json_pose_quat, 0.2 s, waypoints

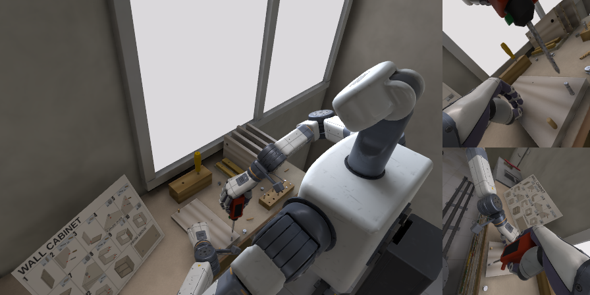R 357 31 216, 2 3 -100, 44 90 3, 36, tips 14 23 124, 21 73 125, 4 75 125, -12 69 121, -28 71 109. L 442 113 34, 37 -22 -90, -78 45 -43, 2, tips 15 -39 124, 24 -56 125, 6 -56 125, -10 -41 66, -21 -39 59. Base. Camera -71 545 1031, 54 -55 -64, -69 -73 4
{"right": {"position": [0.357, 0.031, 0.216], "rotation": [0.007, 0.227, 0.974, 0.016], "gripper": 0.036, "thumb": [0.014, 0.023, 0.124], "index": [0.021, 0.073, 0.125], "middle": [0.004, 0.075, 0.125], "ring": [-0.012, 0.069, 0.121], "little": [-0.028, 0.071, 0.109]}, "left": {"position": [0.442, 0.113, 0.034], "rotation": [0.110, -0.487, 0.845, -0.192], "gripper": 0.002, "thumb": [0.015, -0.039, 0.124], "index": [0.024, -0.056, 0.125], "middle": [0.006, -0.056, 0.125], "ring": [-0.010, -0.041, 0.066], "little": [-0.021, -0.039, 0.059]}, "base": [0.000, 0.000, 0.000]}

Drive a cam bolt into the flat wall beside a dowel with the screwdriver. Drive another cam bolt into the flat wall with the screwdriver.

{"right": {"position": [0.362, 0.016, 0.218], "rotation": [0.006, 0.227, 0.974, 0.016], "gripper": 0.022, "thumb": [0.017, 0.056, 0.112], "index": [0.020, 0.056, 0.121], "middle": [0.004, 0.063, 0.122], "little": [-0.028, 0.072, 0.109]}, "left": {"position": [0.442, 0.114, 0.025], "rotation": [0.105, -0.484, 0.849, -0.183], "gripper": 0.021, "thumb": [0.015, -0.020, 0.128], "ring": [-0.010, -0.041, 0.065], "little": [-0.021, -0.039, 0.060]}, "base": [0.000, -0.001, 0.000]}
